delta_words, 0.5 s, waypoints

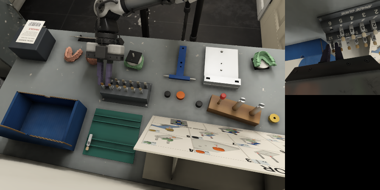R -174 541 304, -15 60 -79, 98 0 -18, 15. Base. Camera 609, -8 90 42, 100 9 0

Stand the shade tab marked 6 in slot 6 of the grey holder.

R left 3 up 42 near 7 tipaway 7 tipright 2
